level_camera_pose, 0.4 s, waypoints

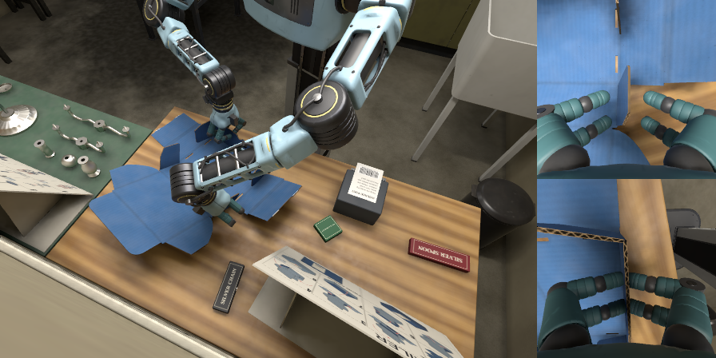R -130 740 643, 0 100 0, 70 0 72, 0, tips 19 -8 106, 19 6 103, -19 7 104, -19 -7 103. L -112 719 377, 23 94 26, 74 0 -67, 36, tips 19 26 110, 19 -26 111, -19 -26 111, -19 26 111. Base. Camera 776, 0 84 54, 100 0 0
R468685411500600500570500572000t500500500i500500500m500500500r500500500 L472680344523594526574500433036t500500500i500500500m500500500r500500500 B500500500

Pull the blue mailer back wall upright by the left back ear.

R467686411500600500570500572000t500504499i500493494m500490491r500509493 L471683346523594526574500433027t500494499i500504498m500504498r500495499
